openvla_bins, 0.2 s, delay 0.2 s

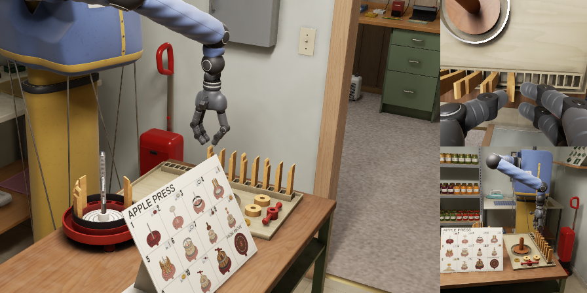R -36 -27 2159, -5 93 37, -90 -20 38, 15, tips 0 -19 177, 15 18 178, -15 18 178. Camera 948, 5 -93 -37

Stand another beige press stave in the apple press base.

128 128 129 128 127 128 24 128 128 128 128 128 128 128 128 128
